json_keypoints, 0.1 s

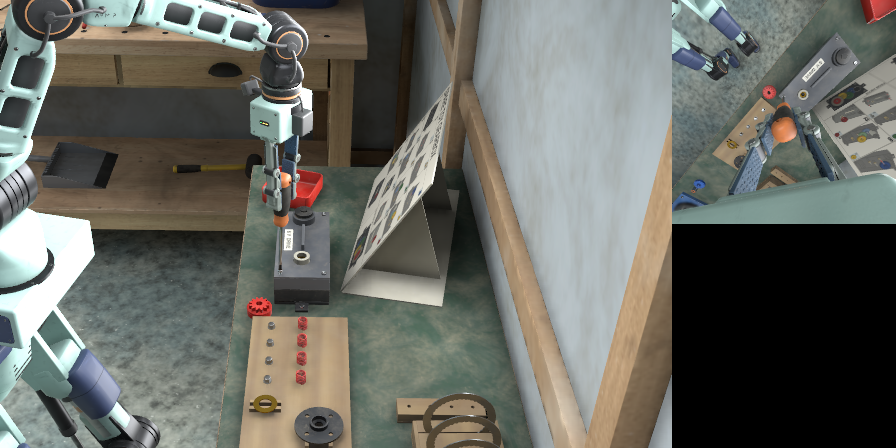R 448 199 240, -1 0 -100, 33 94 -1, 32. Base. Camera 799 -1054 1051, -16 81 -56, 98 22 3
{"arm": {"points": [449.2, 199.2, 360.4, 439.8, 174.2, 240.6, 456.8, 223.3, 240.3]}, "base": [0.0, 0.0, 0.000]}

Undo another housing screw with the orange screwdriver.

{"arm": {"points": [448.8, 199.4, 356.4, 445.3, 189.3, 236.5, 451.0, 208.5, 236.3]}, "base": [-0.1, -0.2, 0.000]}
